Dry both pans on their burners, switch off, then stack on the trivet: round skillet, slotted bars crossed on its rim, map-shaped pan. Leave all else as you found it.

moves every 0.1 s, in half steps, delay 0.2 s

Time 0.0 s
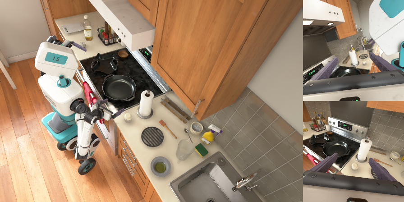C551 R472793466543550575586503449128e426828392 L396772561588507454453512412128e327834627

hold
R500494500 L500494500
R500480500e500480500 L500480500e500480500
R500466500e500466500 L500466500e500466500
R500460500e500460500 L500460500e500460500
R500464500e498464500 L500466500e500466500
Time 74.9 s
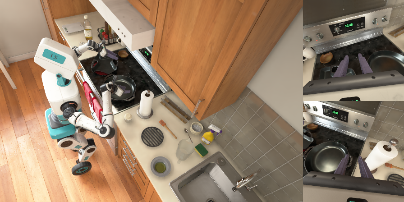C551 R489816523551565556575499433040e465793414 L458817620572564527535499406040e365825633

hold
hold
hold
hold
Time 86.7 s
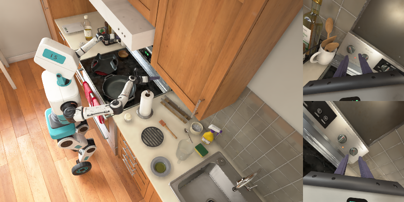C551 R554823572583527549553435446040e474798467 L470823706583527549553434447040e361837631

R536508521 L536506523
R525506514500500500500 L529504513
R515504509 L518502506
L508500501
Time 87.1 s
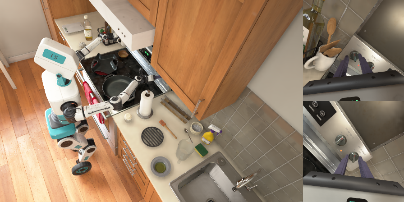C551 R564825579582525552553431450040e472802479 L477825716582525551552431450040e372832629

R502500500
hold
R502500500500500500460 L502500500500500500460
R500500500
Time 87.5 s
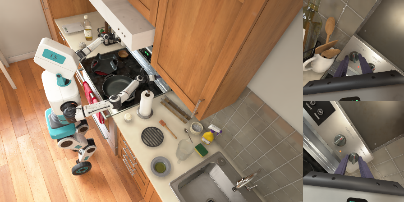C551 R565826580582525552553431450040e471803482 L479826716582525551552431450040e375830629

hold
hold
hold
hold
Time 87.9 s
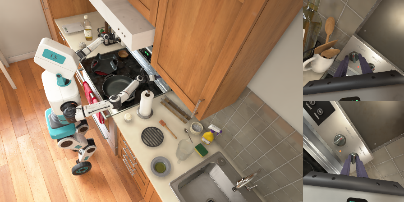C551 R566825580582525552553431450011e471803482 L479826716582525551552431450040e375830629

hold
hold
hold
hold
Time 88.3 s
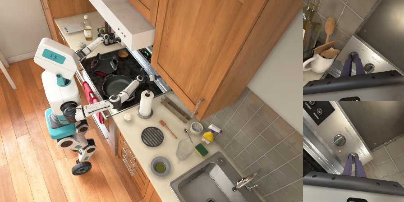C551 R566826580582525552553431450011e471803482 L480825716582525551552431450010e375830629

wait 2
R500502502519504512500 L502504502519506512500
R500502502540512526500 L502504502540512526500
R500502502559518538500 L502504502559518538500
R500502502572522545500 L500506502572522545500
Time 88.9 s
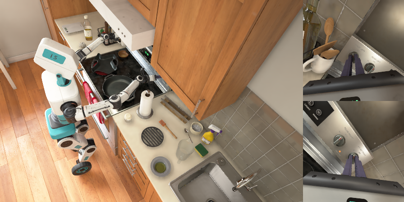C551 R566825580582525552554436446011e471804482 L480825716582525551554436446011e375830629

R498504502570520543500 L500506504570520543500
R498504502557516535500e502518496 L500506504557516535500
R498504504532510521500 L499506506534510521500
R498504504511502507500
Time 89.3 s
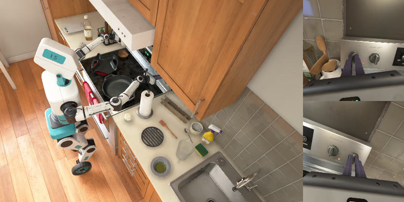C551 R566825580582525552556486418011e471809481 L480825716582525551556486418011e373828630

hold
hold
R502502502500500500500 L500502502500500500500
hold
hold
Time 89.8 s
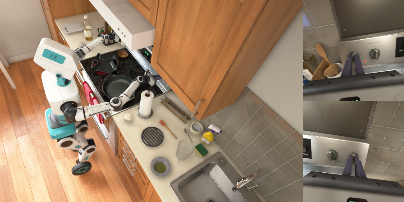C551 R566825580582525552553501415011e471810481 L480825716582525552553500415011e373827630

hold
R500502502500500500500 L500502502500500500500
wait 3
R502502502500500500529 L500502502500500500529
hold
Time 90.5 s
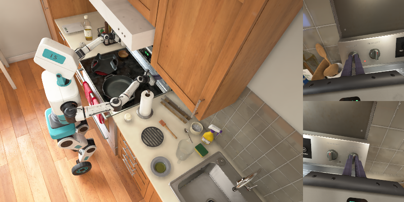C551 R566825580582525552554500416011e471810481 L480825716582525552553500415011e373827630

hold
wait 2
R504502500500500500489
hold
hold
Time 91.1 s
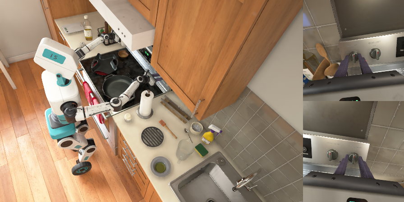C551 R566826580582525552554500416040e471810481 L479825716582525552554500416040e372828630

hold
hold
R494498497500500500506 L494498495
R483494490 L483496488
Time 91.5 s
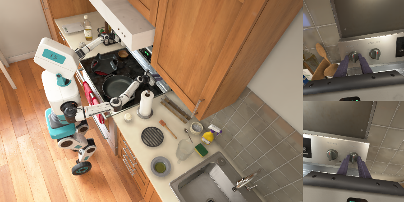C551 R566826580582525552554500416026e471810480 L480825716582525552553500415040e372827630

R466492479500502502500 L470492473500500502500
R448492471498502504511 L462492456498502504496
R433496466495500506500 L462496436495504506500
R421502463495502510500 L465502420495506510500
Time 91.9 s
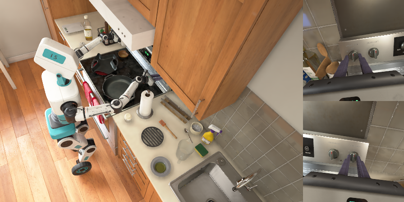C551 R562825577582525552553501415026e473810475 L476824713582526552554500416040e367830632

R415510462493502513500e508486453 L473508405493508513500
R411514464493502515500e506480460 L477512397493508515500
R411518464491504515500 L480516394491508515500
R411518464491504515500 L482516394491510515500
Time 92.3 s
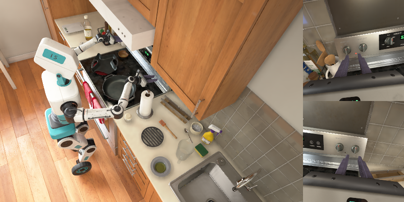C551 R545825570580532550552501415037e476809463 L469824696581533548551501414036e352833634

R411518466490504517500 L482514394490510517500
R411518464492504517500 L482514394490508517500
R409516463492504517500e499484490 L480514392490508517500
R409518463490504517500 L480514392492510517500
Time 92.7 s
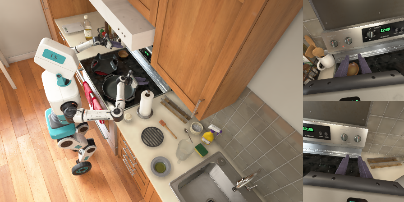C551 R526828562578544546550501413037e477806456 L464827674580544541546501411036e345833634

R409516465490502517500 L480514394493510515500
R411516466491502515500 L482512396491510515500
R419514466491504515500 L483512404491508515500
R430514473493504513500 L484510416493506513500
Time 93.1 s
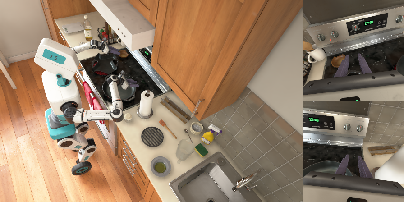C551 R506832554573555541548502412037e477804454 L460830651576555534540501408036e345832634

R450510481495502510500 L489508441495506510500
R469508489495502506500 L495504463495504506500
R486504495 L497502484498502504500
hold
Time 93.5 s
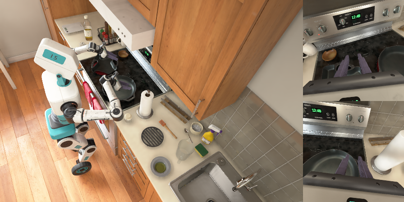C551 R492834548568563537546502411037e476803455 L457832633572563528536500407036e349832634

hold
hold
B496500496
B486500486
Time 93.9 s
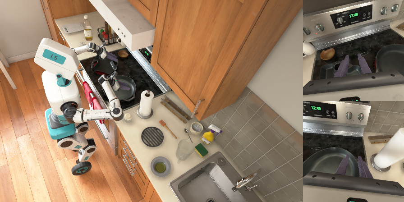C551 R490835547568564536546502411037e476803456 L456832631571565527535500406036e350832634

L498498498 B472501472
R496496496 L499496494 B459502458
R496496496 B448502447
B442503441
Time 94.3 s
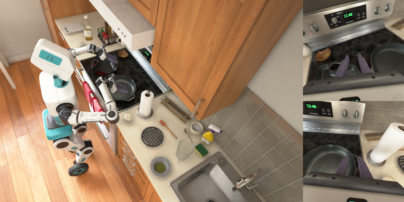C551 R485835536570564532540502409037e469803449 L457833622573565522530500404036e350832632

B441503440
R498500500 B444503442
B451502449
B462502460
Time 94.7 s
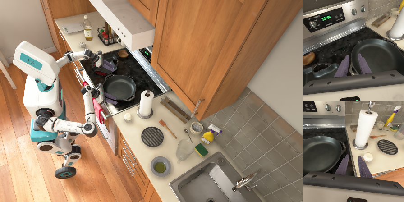C551 R466834504574564519524502403037e436803422 L453832593576565509512500401036e351832623

B475501474
R504502504500500502500 B489501488
R504502504 L502504504
hold
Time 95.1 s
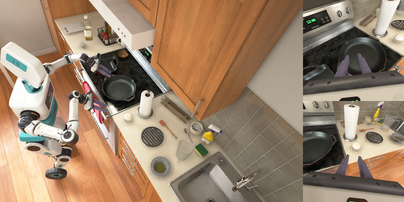C551 R452834487576564511513502401037e410803406 L449832577576565501502500400036e351832616

hold
hold
R500500500
hold
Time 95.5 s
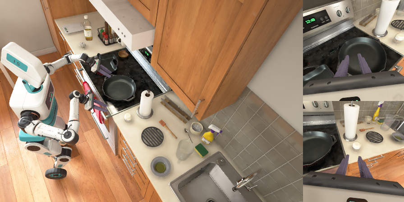C551 R452834487576564511513502401037e409803406 L449833578576565501502500400036e350832617

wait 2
R501502510502502500500 L503504506498500500500
R502506522506504501500 L508508517494502501500
R506514543512506503500 L515516532486504503500
R509520559518508504500 L522522544482506504500
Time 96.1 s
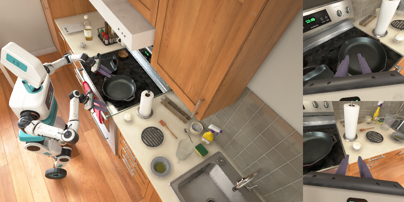C551 R452835489576564511512503401037e409803407 L449833578576565500501499400036e350832617

R511524577524510504500 L529528555477506506500
R512526587526512506500 L532530561473506506500
R512526591526512506500 L532530563473506506500
R510526589526510504500 L532532563473506506500
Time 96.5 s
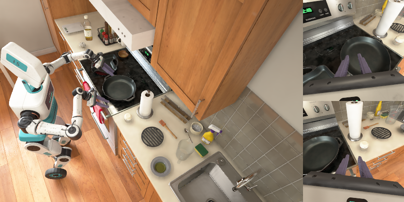C551 R454839503574565515505518402037e412807417 L455838589573567487498483401036e345832618

R511524579524510504500 L531528557476506504500
R510520569522508504500 L526522549480506504500
R506512549516506501500 L517516536488504503500
R503508528510504501500 L510510521492500501500
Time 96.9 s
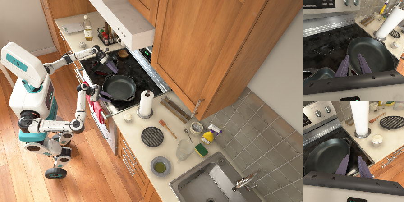C551 R457845521573565521495535406037e413813432 L461845602569565470493464407036e347834617

R501504512 L505504511
R500500504
hold
hold
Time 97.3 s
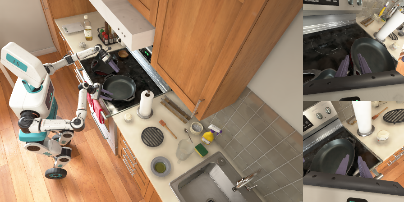C551 R457847527573565523492540409037e412816437 L463846606568564466493459409036e350835615

hold
hold
R504506500 L502506498
R510512503 L508512497
R518522506 L517522492
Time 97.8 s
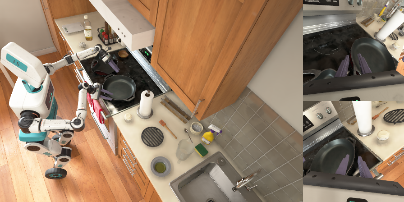C551 R457846527573564523493541409037e412816437 L464846606569564466493459409036e350835615

R525530508 L523528488500502500500
R531536511 L529536487
R533540511e497514506 L532540485
R531540509e497512506 L529540487
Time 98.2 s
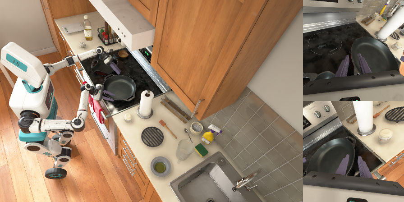C551 R462852528573565523493540409037e412818438 L467852604568564465492459409036e353836614

R527534509 L525534488
R519524508 L519524492
R512514503 L511514495502500500500
L504506498
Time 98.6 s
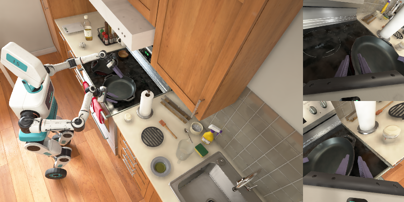C551 R468860530573565523493540409037e411821440 L474860601568565465492459409036e357839610

hold
R500500500 L500500500
R500500500500500500464 L500500500500500500464
L500500500
hold
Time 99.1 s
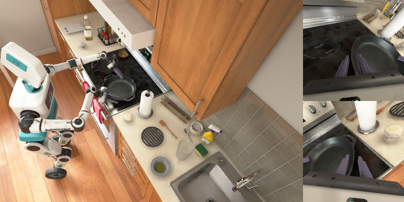C551 R469861531573564523493541409037e411822441 L475861600568565466492460409036e358839609

hold
hold
hold
hold
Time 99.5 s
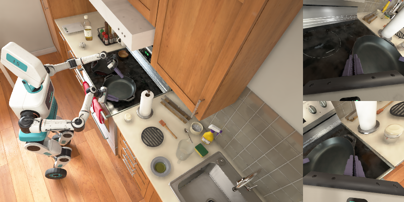C551 R469861531573564524493541409007e411822441 L475861601568565466493459409006e358839609

hold
R500496500 L500494496
R500490498 L500488496
R500478496 L499476494504502498500
R499464492 L495462489
